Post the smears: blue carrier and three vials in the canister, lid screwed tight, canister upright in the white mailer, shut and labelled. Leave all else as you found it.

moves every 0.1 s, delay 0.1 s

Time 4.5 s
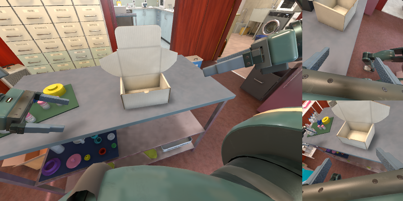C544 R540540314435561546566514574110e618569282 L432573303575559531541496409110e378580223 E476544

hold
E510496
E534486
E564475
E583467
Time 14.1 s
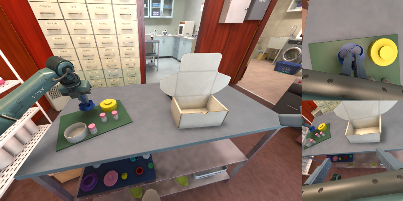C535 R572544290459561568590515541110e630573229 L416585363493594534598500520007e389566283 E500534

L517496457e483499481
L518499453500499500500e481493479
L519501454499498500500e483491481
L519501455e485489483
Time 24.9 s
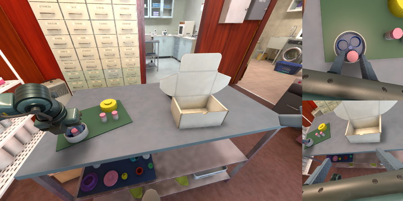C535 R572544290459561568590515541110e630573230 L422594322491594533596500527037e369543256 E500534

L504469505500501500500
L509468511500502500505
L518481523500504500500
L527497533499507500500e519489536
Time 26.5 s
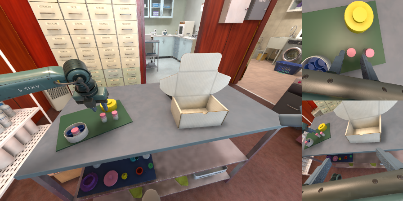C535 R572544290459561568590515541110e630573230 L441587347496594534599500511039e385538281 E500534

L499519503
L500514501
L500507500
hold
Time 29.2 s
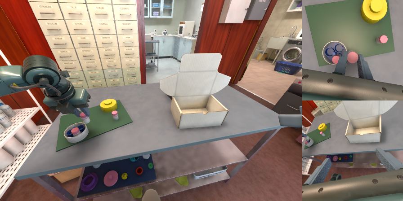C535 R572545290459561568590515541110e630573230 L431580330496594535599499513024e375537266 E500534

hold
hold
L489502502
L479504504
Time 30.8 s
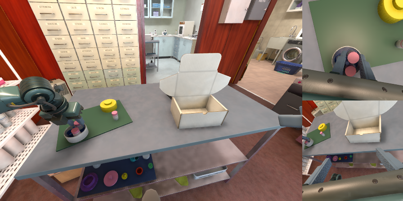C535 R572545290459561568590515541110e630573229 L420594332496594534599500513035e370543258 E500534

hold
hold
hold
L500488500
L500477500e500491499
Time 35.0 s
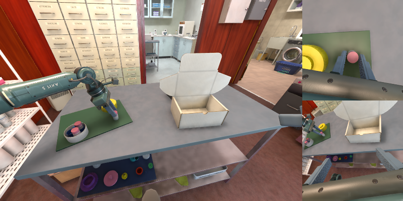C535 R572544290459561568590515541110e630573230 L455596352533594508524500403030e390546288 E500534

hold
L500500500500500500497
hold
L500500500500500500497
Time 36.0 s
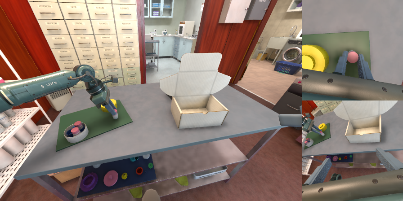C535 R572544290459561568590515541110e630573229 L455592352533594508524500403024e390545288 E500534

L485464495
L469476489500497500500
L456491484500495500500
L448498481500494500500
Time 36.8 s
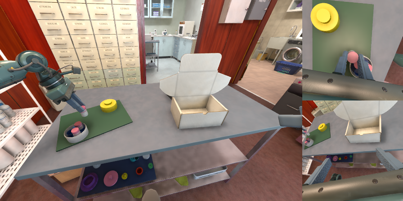C535 R572545290459561568590515541110e630573229 L422580340532594513536501407024e375542268 E500534

L469500489499497501500
L483501494
hold
L500500500500500500500
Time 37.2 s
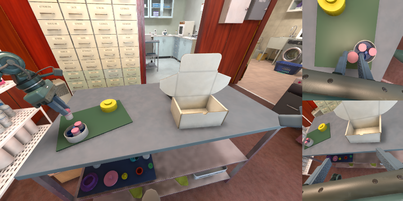C535 R572545290459561568590515541110e630573230 L411580336531594514540500408024e370543259 E500534

hold
L501500499
L504502491
L506504481
L507506476
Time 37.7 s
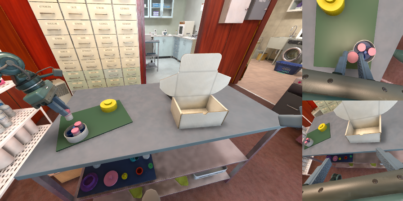C535 R572545290459561568590515541110e630573229 L412581333531594514540500408024e369544255 E500534

L507509477
L505515486
L501520495
L500520500
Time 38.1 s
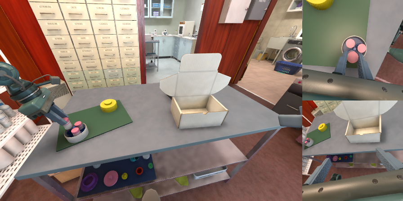C535 R572545290459561568590515541110e630573230 L415585326531594514540501408024e367545250 E500534

L500516500
L500515500
L500513500
L500513500
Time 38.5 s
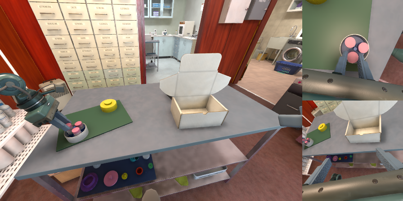C535 R572545290459561568590515541110e630573230 L414591326531594514540501408025e367547249 E500534

L500512500499500500512
hold
L501505501
hold
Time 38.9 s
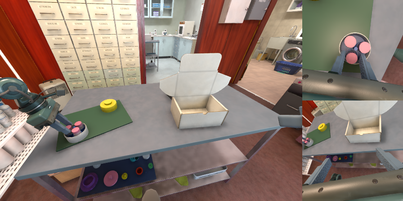C535 R572545290459561568590515541110e630573229 L414595326531594514540500408037e367547249 E500534

hold
hold
L500489500
L500479501
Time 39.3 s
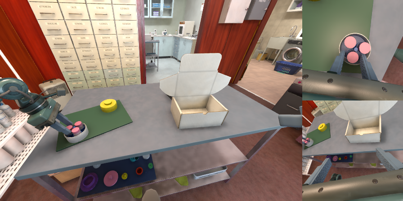C535 R572545290459561568590515541110e630573229 L415594326531594514540500408037e367547249 E500534

L501470504500499501500e503492506
L504469508499496501529e505489515
L510479521497489503500e509488526
L516494533496483506500e516490541
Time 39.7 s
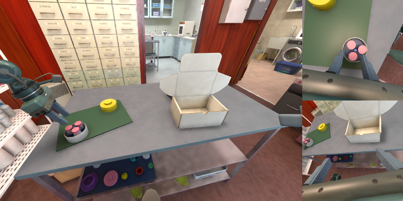C535 R572544290459561568590515541110e630573230 L416581329529594515544500410045e368544252 E500534

L520503540495480507500e522490547
L521505542495478507500e526491547
L521504542495478507500e532491548
L521505542494478506500e538492548
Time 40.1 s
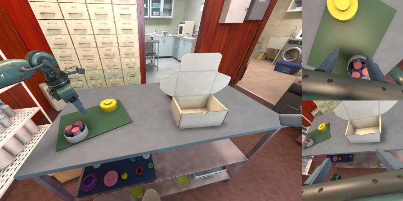C535 R572544290459561568590514541110e630573230 L424582346515598514569499428066e377540271 E500534

L521505542494478505500e542492544
L521504542494479505500e548495543
L520504539494480504500e551497539
L519504534494482503500
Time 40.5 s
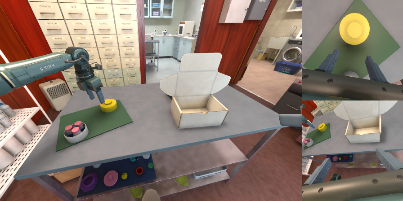C535 R572544290459561568590514541110e630573230 L433584364504600506589499454066e395536291 E500534

L515503526495486503500
L509502518497490502500
L504502509499495501500
L501501503
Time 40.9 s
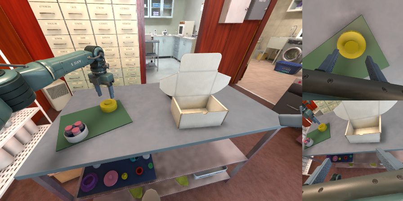C535 R572545290459561568590514541110e630573229 L439585374500600500596500472066e415536302 E500534

hold
hold
L498508502500500500496
L497516503
L498520503
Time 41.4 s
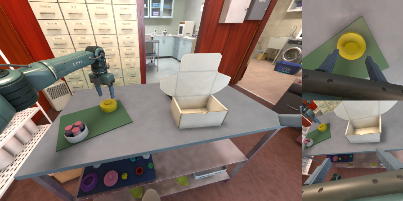C535 R572544290459561568590515541110e630573230 L439586374500600500596500472062e417537303 E500534

L498518502
L499516501
L499513501
L500508500
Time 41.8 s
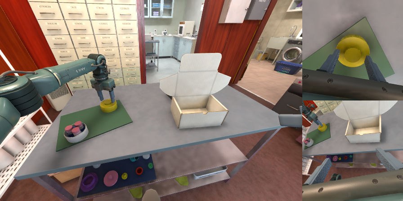C535 R572544290459561568590515541110e630573230 L438594375500600500596500472062e417541303 E500534

hold
hold
hold
L500500500500500500460
L500500500500500500460
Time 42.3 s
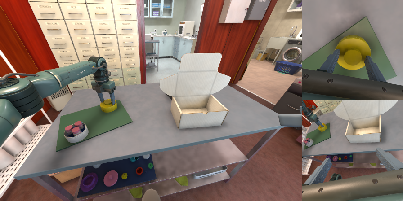C535 R572544290459561568590515541110e630573230 L438596375500600500596500472062e417542303 E500534

L500500500500500500460
L500500500500500500460
L500500500500500500460
hold
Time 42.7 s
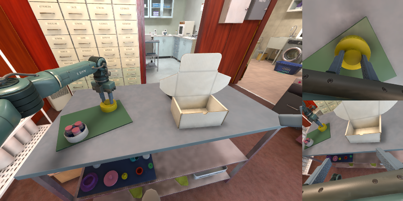C535 R572544290459561568590515541110e630573230 L438596375500600500596500472040e417542303 E500534

hold
hold
L500492500500498500500
L500485500500495500500
L500483500500488500500
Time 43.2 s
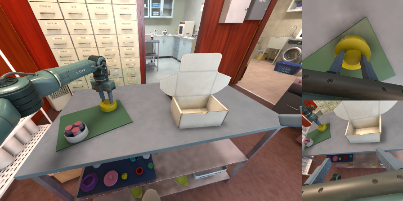C535 R572544290459561568590515541110e630573229 L438594375500600500597500474039e417541303 E500534

L500484500500481500500
L500482500500475500500
L500480500500471500500
L499481498500470500500
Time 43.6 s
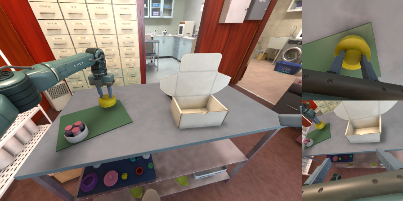C535 R572544290459561568590515541110e630573230 L438586375500600500600500505039e417538303 E500534

L497483495500469500500
L492487489500469500500
L488491484500469500500
L485495478500468500500
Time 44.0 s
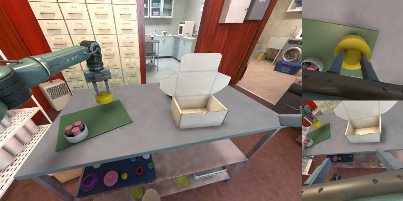C535 R572544290459561568590515541110e630573229 L436580372500600501587500549039e414534301 E500534

L483498475500468500500
L482500474499468500500
L483500474499469500500
L483500473499468500500
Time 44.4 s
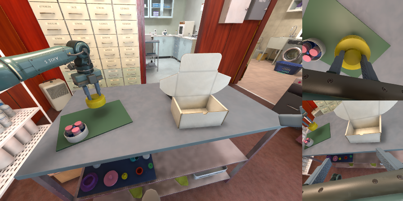C535 R572544290459561568590515541110e630573230 L428579361500600500555500584039e400533294 E500534

L482500474500469500500e474496477
L482500474500469500500
L483499475499470500500
L485500477499473500500
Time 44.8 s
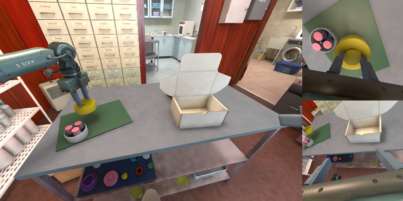C535 R572544290459561568590515541110e630573230 L421579350500600501511499599039e388532284 E500534

L488500481500477500500
L491500487500484500500
L494500491499489500500
L497500496499494500500
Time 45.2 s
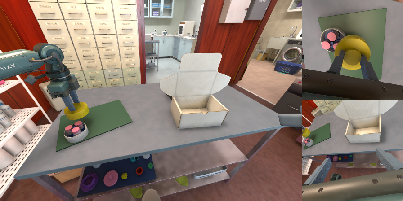C535 R572544290459561568590515541110e630573230 L416579343500600500481500598039e382533276 E500534

hold
hold
hold
L503500487
L505501475
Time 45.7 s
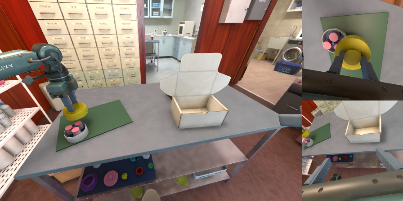C535 R572544290459561568590515541110e630573230 L415579342500600499478501597039e381533276 E500534

L506502467
L507504466500500500500
L505510476
L502516489
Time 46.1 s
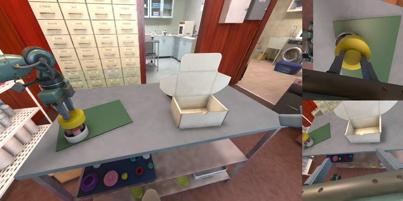C535 R572544290459561568590515541110e630573229 L418580329500600500478500597039e376535267 E500534

L500518497
L500515499
L500512500
L500510501
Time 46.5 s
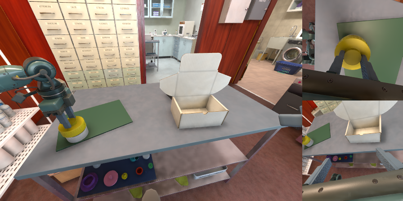C535 R572544290459561568590515541110e630573230 L419587326500600500478500597039e374537266 E500534

L500506500
hold
hold
L500502500500521500500e499498498
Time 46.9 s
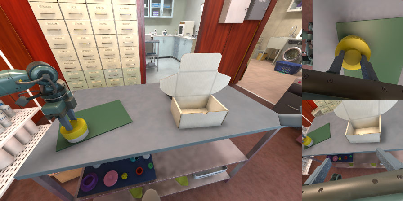C535 R572544290459561568590515541110e630573230 L419589326500600500478500597039e374538266 E500534

L500502500500542500500
L500502500500551500500
L500502500500552499500
L499502500500552499500
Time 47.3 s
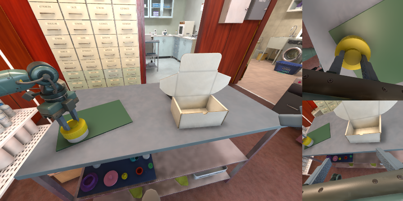C535 R572544290459561568590515541110e630573230 L419589326499600500526500597039e374538266 E500534

L499502500500552500500e500501500
L499502500500552500500
L499502500500551500500
L499501500500552500500
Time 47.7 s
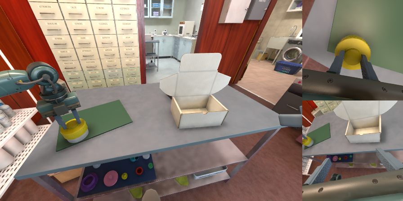C535 R572544290459561568590515541110e630573230 L419590326500600500586500551039e374539266 E500534

L499502500500551500500e501499501
L499502500500552500500
L499501500499552500500
L499501500499551500500
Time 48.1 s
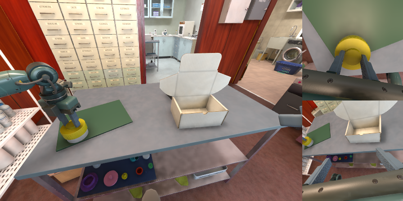C535 R572544290459561568590515541110e630573230 L419590326500600501597500477039e374539266 E500534

L500502500500551500500
L500502500500551500500e500500500
L500501500499551500500
L500501500499551500500
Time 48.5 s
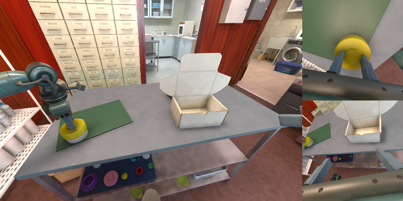C535 R572544290459561568590515541110e630573230 L419590326500600501555501416039e374540266 E500534

L500502500500551500500
L500502500500551500500e501499501
L500501500499551500500
L500501500499551500500
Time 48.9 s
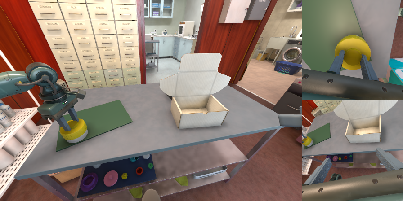C535 R572544290459561568590515541110e630573230 L419590326500600500473500404039e374540266 E500534

L500501500500552500500
L500501500500551500500
L501501500500550500500e500499500
L501501500500551500500
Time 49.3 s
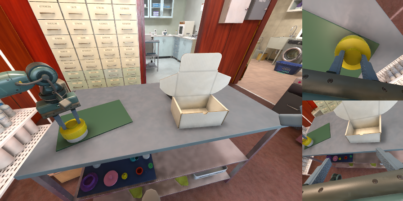C535 R572544290459561568590515541110e630573230 L419590326500600500419500442039e374541266 E500534

L500501500500552500500
L500501500499551501500
L500501500500547501500
L500501500500530500500
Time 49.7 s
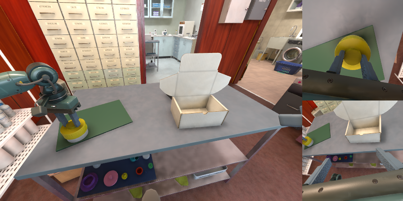C535 R572544290459561568590515541110e630573230 L419590326500600500401500514039e374541266 E500534

hold
hold
hold
R498503506503497502500 L500490499
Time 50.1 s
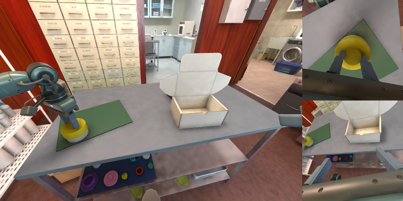C535 R572544290459561568590515541110e630573230 L419590326500600500408500540039e374542266 E500534

R495506512506493504500 L500479499e501491500
R493511519509489506500 L502470501500498500500e503488503
R490514525512485508500 L504468501500494500500e503488503
R485518530513484508500 L504478501500486500500
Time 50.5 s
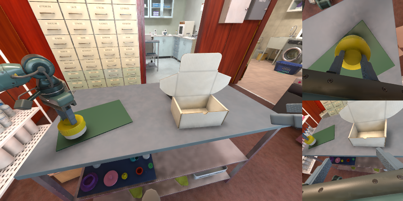C535 R570547295449553568585516551110e627581229 L419583326500600500408500539039e374539266 E500534

R479520532512486507500 L503489501500476500500
R471522532511487507500 L504496501500467500500
R465523530510489506500 L506497501500461500500
R459523526509490505500 L508496501500455500500
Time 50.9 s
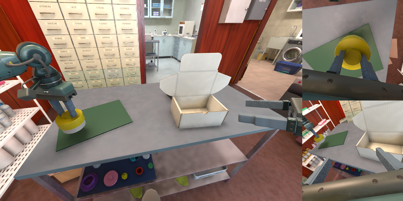C535 R561555308429534562569514571110e620592229 L421576326500600500400500506039e376536268 E500534

R455520521507492505500 L508497501500451500500e504492504
R452518517506493504500 L509497501500450500500
R450517513505494503500e486513525 L509497501500450500500
R448517511504495502500e480517527 L509497501500450500500
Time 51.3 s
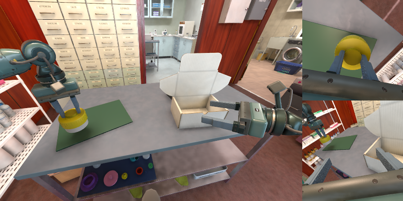C535 R542564317419522555558510581110e617597236 L424575327500600500420500440039e377534270 E500534

R448515509504495502500e475519527 L509497501500450500500
R448514506504495502500e471521526 L509497501500450500500
R446514505503495502500 L509497501500449500500
R446513504503496502500 L509497501501449500500
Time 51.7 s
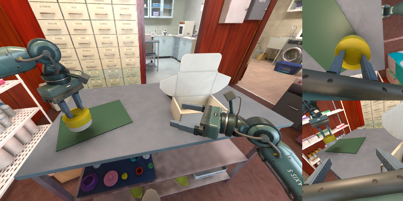C535 R519570321414515549551507586110e606605248 L428574327501600500482500402039e379532272 E500534

R447512504503496502500 L509497501500450500500
R447512503503496502500 L509497501500450500500
R446513502503497501500 L509498501500450500500e505492504
R446512501502497501500 L509498501500450500500e506490504
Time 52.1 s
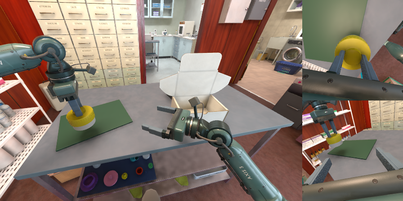C535 R496575323411509544545504589110e589613256 L432573328501600500555500417039e381530274 E500534

R447511501502497501500 L509497501500450500500
R447512501502497501500 L509497501500449500500
R449511501502497502500 L509496501500450500500
R457509501502497502500 L509497501500450500500
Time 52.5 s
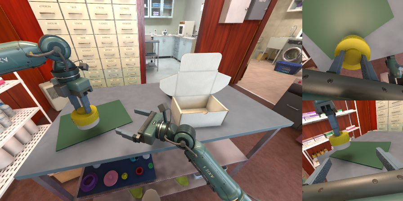C535 R473580323409506541541501591110e571618260 L436572328500600500597500477039e383527275 E500534

R468507501 L509497501500450501500e507490504
R483505501501499500500 L509497501500450501500e507489503
L509497501500451500500e506491503
L509497501500453500500e506492503
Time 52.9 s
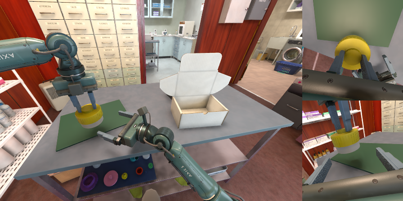C535 R458582324408503538538500593110e561618263 L440571329499600500587500549039e386523277 E500534

L507497501500459500500e506493503
L506498501500466500500e505494502
L505498501500473500500
L504498500500480500500
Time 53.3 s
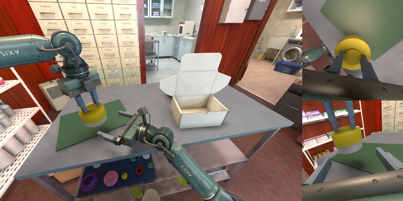C535 R459583324407503538538500593110e561618263 L443570329500600500543500590039e388520278 E500534

L502499500500486500500
L501499500500493500500
hold
hold
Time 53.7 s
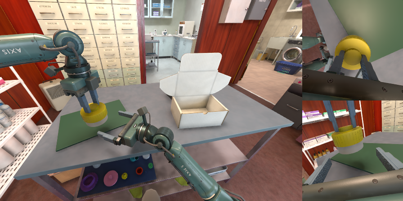C535 R459583324407503538538500593110e561618263 L444570329500600500521500598039e389519279 E500534

hold
R492496501
R484493503 L500500500
R477494506
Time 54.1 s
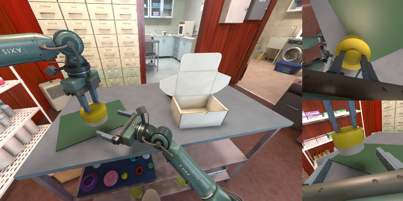C535 R456581324407503538538500593110e560618263 L444569330500600500522500598039e389519279 E500534

R475498509
R477500509
R481501508
R484501506
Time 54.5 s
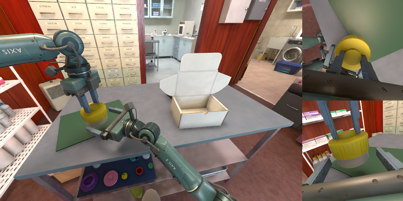C535 R446581328407503538538500593110e550616267 L444570330500600500522500598039e389520279 E500534

R487500505
R492500503
hold
hold
